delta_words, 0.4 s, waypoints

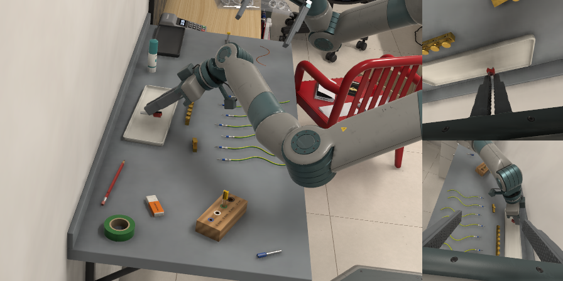R 211 690 1641, -37 60 -71, -91 -39 14, 128. L -49 881 1519, -70 68 21, -28 0 -96, 6. Camera 934, 6 53 84, 99 -11 0

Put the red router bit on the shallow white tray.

R right 0 tipaway 0 L down 9 near 1 close 2
